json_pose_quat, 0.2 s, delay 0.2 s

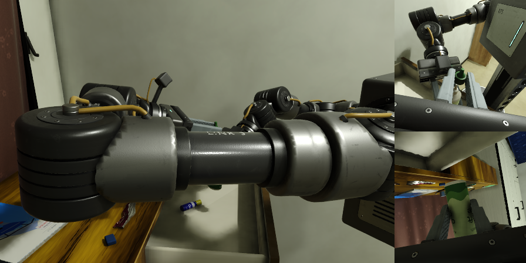R 409 242 214, -16 90 -41, -98 -20 -5, 35. L 404 255 320, -29 -92 -27, -95 32 -6, 19. Camera -111 691 544, 75 -57 -32, -61 -79 -2
{"right": {"position": [0.409, 0.242, 0.214], "rotation": [0.359, -0.660, 0.521, 0.405], "gripper": 0.035}, "left": {"position": [0.404, 0.255, 0.320], "rotation": [0.475, 0.449, -0.659, 0.372], "gripper": 0.019}}

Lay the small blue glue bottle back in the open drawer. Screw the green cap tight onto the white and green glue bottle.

{"right": {"rotation": [0.359, -0.659, 0.522, 0.405], "gripper": 0.000}, "left": {"position": [0.405, 0.255, 0.315], "rotation": [0.472, 0.450, -0.661, 0.371], "gripper": 0.000}}
